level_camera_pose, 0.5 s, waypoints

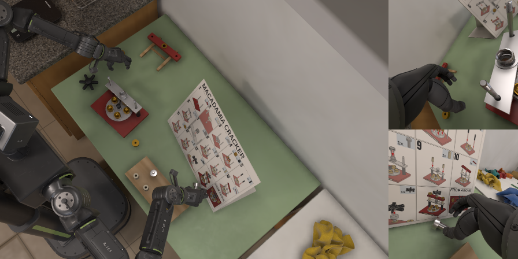R 72 1494 271, 8 94 33, 97 0 -23, 32, tips 13 17 104, 20 62 105, 5 61 105, -8 34 56, -18 33 50. L -239 1435 756, 0 100 0, -97 0 -24, 48, tips 12 -9 105, 20 -70 106, 5 -69 105, -8 -33 55, -18 -33 50. Base. Camera 1550, 4 94 33, 100 -4 0
R518873318508594533597500477032t500500500i500500500m500500500r500500500l500500500 L440859439500600500403500476048t500500500i500500500m500500500r500500500l500500500 B500500500

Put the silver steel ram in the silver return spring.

R518884318506594534598500483032t500501500i501499500l500500499 Ll500500499
